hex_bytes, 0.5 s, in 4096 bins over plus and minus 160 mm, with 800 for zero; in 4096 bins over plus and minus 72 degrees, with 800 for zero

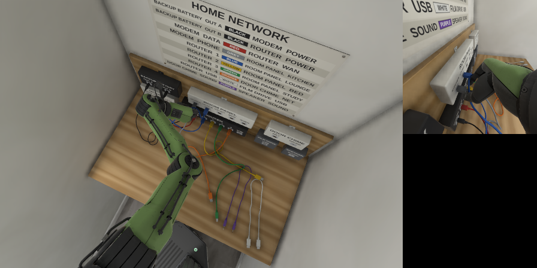R -51 1051 458, 27 83 48, 88 -2 -47, 13, tips 15 28 125, 15 68 126, 6 44 75, -10 40 66. Base. Camera 2063, -1 95 31, 100 1 0

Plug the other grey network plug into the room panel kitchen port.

5008A15F78D07FD5D3E158008008008087E07FC800800800800800800800800800
